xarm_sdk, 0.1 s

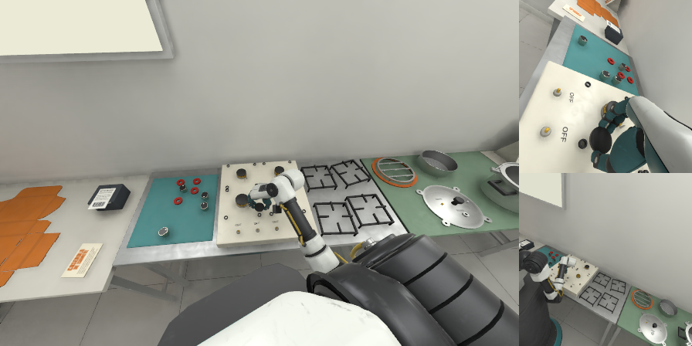R 400 -200 117, 1 0 -100, 70 72 0, 35, tips 15 21 124, 24 71 125, 6 70 125, -10 42 56, -22 42 51. Base. Head -26 49. Camera 61 -38 760, 59 -28 -75, -44 -90 0
arm.set_servo_cartesian([399.7, -200.1, 116.9, 179.8, 0.2, 135.9])
arm.set_gripper_position(307)
arm.move_thumb(15.2, 20.9, 124.1)
arm.move_index(23.8, 70.9, 125.5)
arm.move_middle(5.6, 70.3, 124.9)
arm.move_ring(-9.7, 42.2, 55.8)
arm.move_little(-22.0, 41.6, 50.7)
base.move(0.0, 0.0, 0.0)
head.move(-25.8, 48.8)

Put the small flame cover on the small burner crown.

arm.set_servo_cartesian([399.2, -201.2, 117.0, 179.8, 0.2, 135.9])
arm.set_gripper_position(174)
arm.move_thumb(16.4, 41.6, 119.1)
arm.move_index(22.7, 59.5, 123.4)
arm.move_middle(5.6, 60.8, 122.0)
arm.move_ring(-9.8, 42.0, 56.0)
arm.move_little(-21.5, 41.3, 50.9)
base.move(-16.4, -22.5, -2.1)
